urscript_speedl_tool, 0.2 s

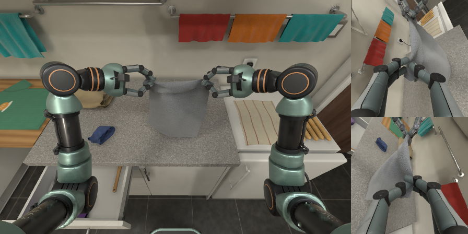R 100 321 409, -74 43 52, 0 -77 64, 0, tips 0 -4 143, 12 -4 143, -12 10 146. L -85 319 411, 75 43 51, -1 77 -64, 0, tips 0 7 146, 12 -8 148, -12 -11 147. Base. Head 0 50. Camera 837, 0 77 64, 100 0 0

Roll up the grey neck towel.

speedl(in_tool([0.000, 0.000, 0.000, 0.00, 0.00, 0.00]), a=5) # right
rq_move(255) # right
set_thumb([0.000, 0.000, 0.000]) # right
set_index([0.000, 0.000, 0.000]) # right
set_middle([0.000, 0.000, 0.000]) # right
speedl(in_tool([0.000, 0.000, 0.000, 0.00, 0.00, 0.00]), a=5) # left
rq_move(255) # left
set_thumb([0.000, 0.000, 0.000]) # left
set_index([0.000, 0.000, 0.000]) # left
set_middle([0.000, 0.000, 0.000]) # left
set_base([0.000, 0.000, 0.00])
set_head([0.00, 0.00])
